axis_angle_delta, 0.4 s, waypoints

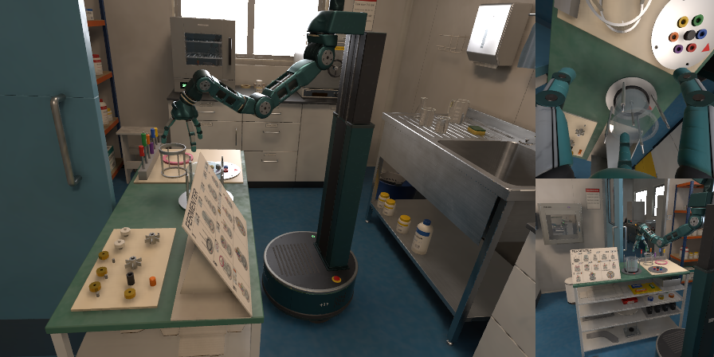R 644 173 210, 1 0 -100, -98 18 -1, 148, tips 0 -85 152, 73 42 153, -73 42 152. Base. Camera 597 1453 655, -20 -88 -43, -98 19 5

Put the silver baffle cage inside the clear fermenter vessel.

position: 6.0 -14.0 -2.7; rotation: -0.06 0.06 -1.00 7.1; thumb: 0.0 -0.1 0.0; index: 0.0 0.0 0.0; middle: 0.0 0.0 0.0
base: 0.0 0.0 0.0
